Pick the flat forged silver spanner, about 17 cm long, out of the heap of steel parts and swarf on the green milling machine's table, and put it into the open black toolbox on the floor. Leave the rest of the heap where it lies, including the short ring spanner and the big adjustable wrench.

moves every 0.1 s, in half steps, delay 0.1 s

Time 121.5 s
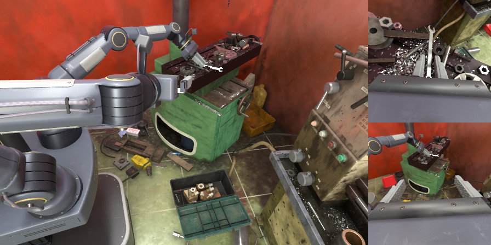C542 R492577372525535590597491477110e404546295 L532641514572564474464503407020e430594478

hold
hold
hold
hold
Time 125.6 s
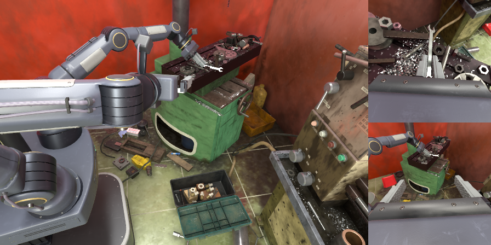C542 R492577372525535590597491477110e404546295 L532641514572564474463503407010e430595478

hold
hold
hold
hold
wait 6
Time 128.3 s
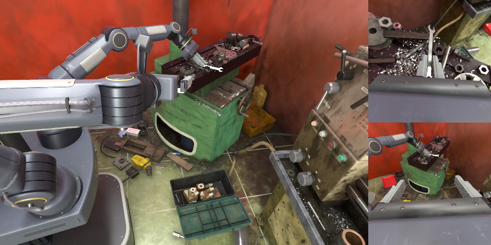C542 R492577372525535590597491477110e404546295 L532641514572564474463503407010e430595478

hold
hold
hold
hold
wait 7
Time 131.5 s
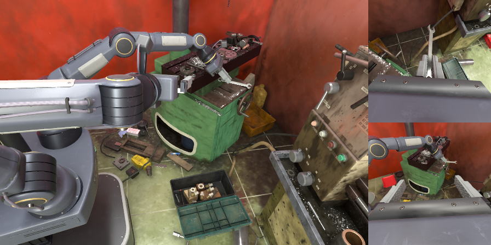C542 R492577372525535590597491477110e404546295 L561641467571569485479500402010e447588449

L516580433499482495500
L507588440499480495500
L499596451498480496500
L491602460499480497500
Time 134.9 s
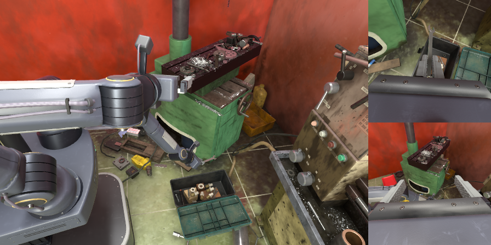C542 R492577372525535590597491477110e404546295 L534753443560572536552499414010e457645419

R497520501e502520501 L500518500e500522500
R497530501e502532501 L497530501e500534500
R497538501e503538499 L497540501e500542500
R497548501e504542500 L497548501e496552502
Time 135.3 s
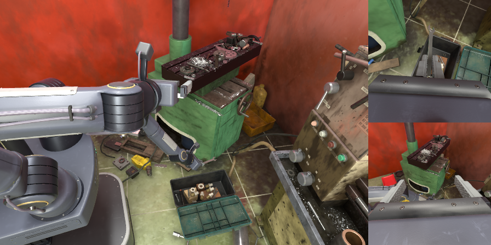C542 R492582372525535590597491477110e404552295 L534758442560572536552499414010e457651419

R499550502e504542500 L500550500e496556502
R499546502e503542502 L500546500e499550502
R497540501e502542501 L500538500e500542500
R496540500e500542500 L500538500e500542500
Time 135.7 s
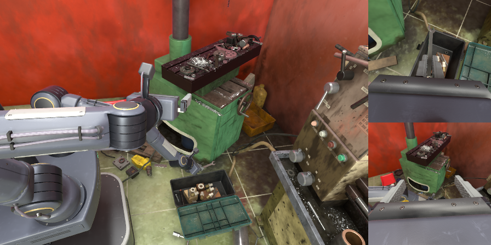C542 R493593372525535591597491477110e404561295 L534769443560572536552499414010e457661419

R497542501e502542501 L500540500e500544500
R497544501e502544501 L500542500e499546502
R497542501e502544501 L497540501e500544500
R497542501e503544499 L500540500e500544500
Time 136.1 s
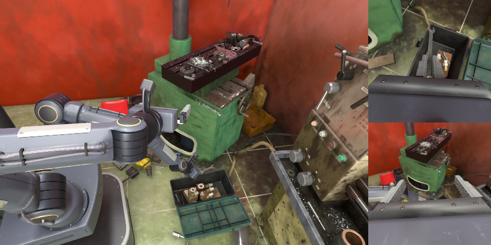C542 R492602372525535590597491477110e404570295 L534778442560572536552499414010e457670419

R497540501e503544499 L500540500e500544500
R499540502e502542501 L500540500e500544500
R497540501e502542501 L497542501e500544500
R497540501e502542501 L498538499e500542500
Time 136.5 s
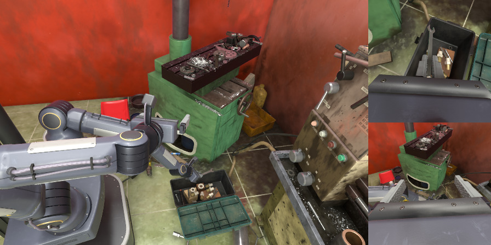C542 R492611372525535590597491477110e404579295 L534786443560572536552499414010e457679419

R497538501e502542501 L500538500e500542500
R497542501e502542501 L500540500e500544500
R499540502e502544501 L499542502e500544500
R500540500e503544499 L500540500e500542500
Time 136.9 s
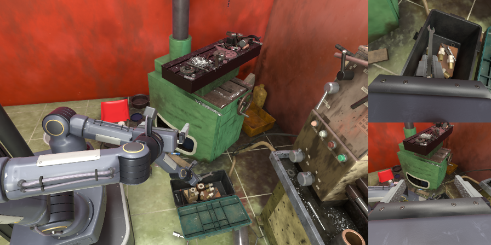C542 R492619372525535590597491477110e404587295 L534795442560572536552499414010e457688419

R498542499e503544499 L500540500e500544500
R497544501e502544501 L498542499e500544500
R497536501e500544500 L500534500e501538498
R497524501e500540500 L500524500e504526498
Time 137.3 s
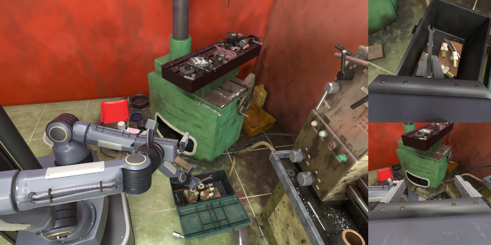C542 R492627372525535590597491477110e404594295 L534803443560572536552500414010e457695419

R497514501e500526500 L500514500e503516499
hold
hold
hold
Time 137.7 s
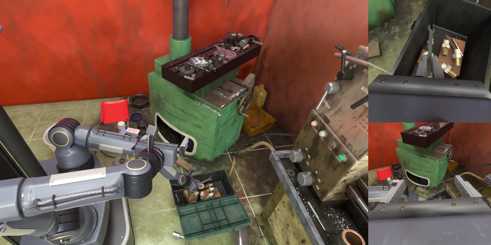C542 R492631372525535590597491477110e404600295 L534807442560572536552499414010e457698419

hold
hold
L499500502
L499504502
L497508501502498501500
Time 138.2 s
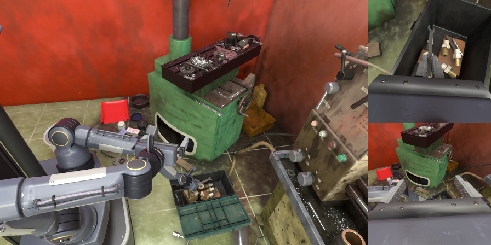C542 R492631372525535590597491477110e404600295 L534807443560572536552499414010e457699419

L497512501
L497512501
L498510499
L501508498
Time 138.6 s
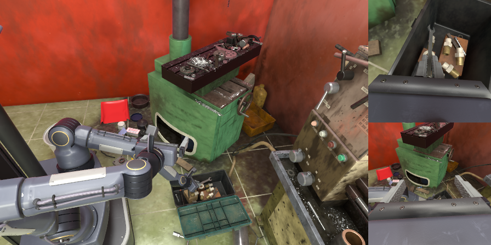C542 R492631372525535590597491477110e404600295 L534810443559572537553500415010e457701420

L500510500
L500512500
L500510500
L500508500
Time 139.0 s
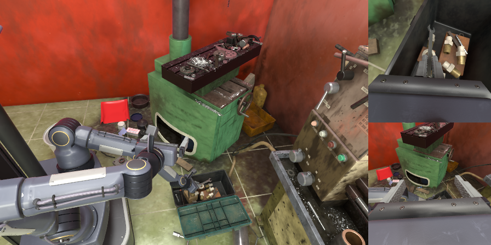C542 R492631372525535590597491477110e404600295 L534812443559572537553500415010e456705420

L498508499
L498506499
L500506500
L502506501
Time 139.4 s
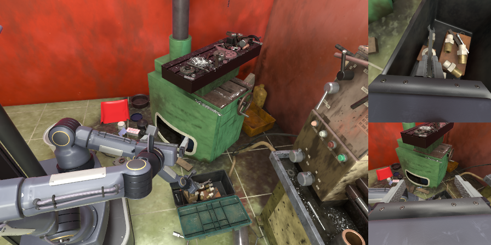C542 R492631372525535590597491477110e404600295 L534814443559572537552500415010e455707421

L500506500
L499504502
L500506500
L500506500
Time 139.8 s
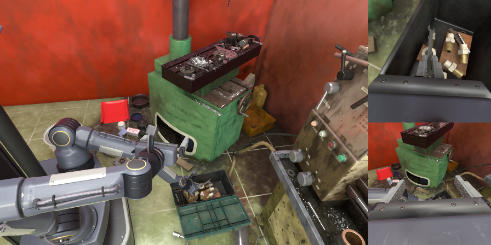C542 R492631372525535590597491477110e404600295 L534815443559572537553500415010e454709421

L500498500
L499494502
L500494500
hold
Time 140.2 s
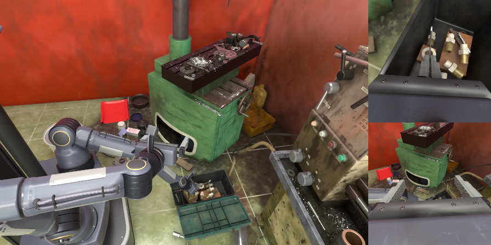C542 R492631372525535590597491477110e404600295 L534815443559572537553500415003e454709421

hold
hold
hold
hold
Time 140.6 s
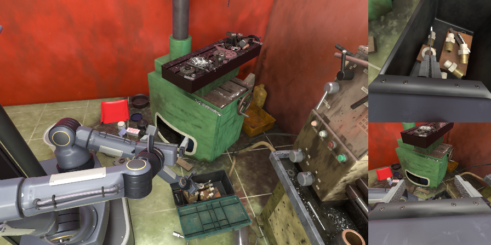C542 R492631372525535590597491477110e404600295 L534815443559572537553500415003e454709421

L498500499500500500514
L498502499
hold
hold
hold
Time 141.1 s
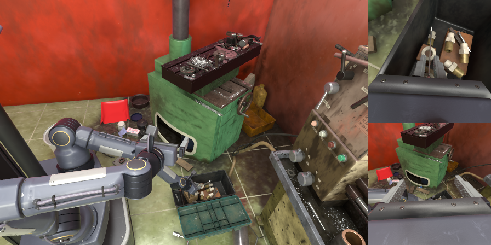C542 R492631372525535590597491477110e404600295 L534816443559572537552501415017e454710421

L500496500
L500490500
L500480500
L498466499
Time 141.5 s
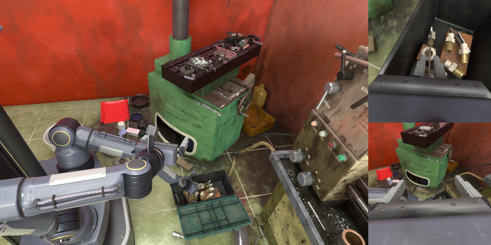C542 R492631372525535590597491477110e404600295 L534815443559572537552500415017e455707421

L496452500
L493432496
L488418493
L484406491e516396477
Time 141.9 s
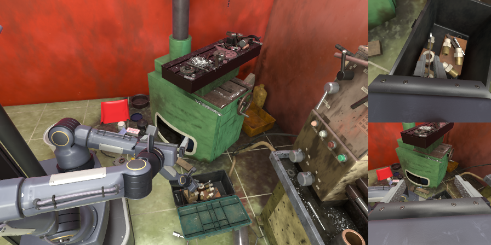C542 R492631372525535590597491477110e404600295 L533804442559572537552500415017e459691418

L480408491500500500500
L477410489
L476412486
L478426487
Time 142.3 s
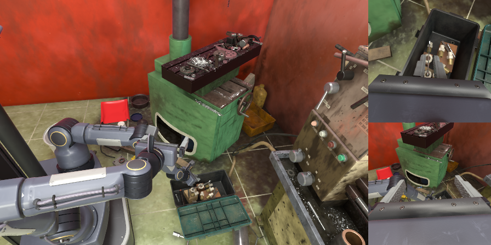C542 R492631372525535591597491477110e404600295 L529785440559572536552500415017e459670416

L483440490e491440488
L485454494e493458489
L489468496e493470492
L492484498
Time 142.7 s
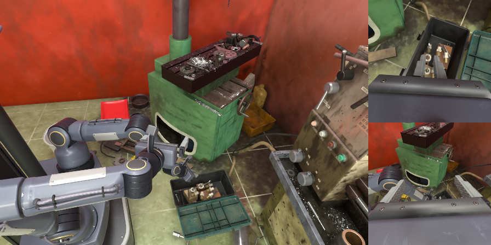C542 R492631372525535590597491477110e404600295 L525774437559572537552500415017e458660414

hold
hold
hold
hold
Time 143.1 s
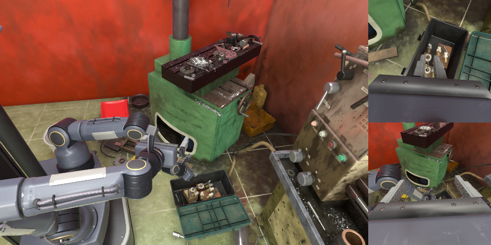C542 R492631372525535590597491477110e404600295 L525772437559572537552500415017e457659414

hold
hold
hold
hold
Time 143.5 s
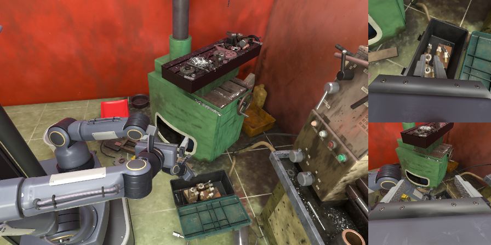C542 R492631372525535590597491477110e404600295 L525772437559572537552501415017e457659414

hold
hold
hold
hold
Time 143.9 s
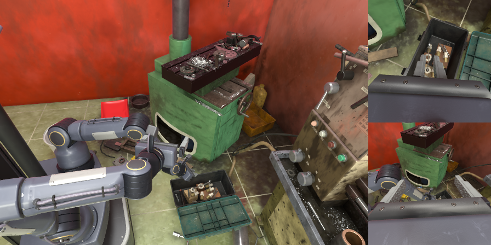C542 R492631372525535590597491477110e404600295 L525772437559572537552501415017e457659414

done
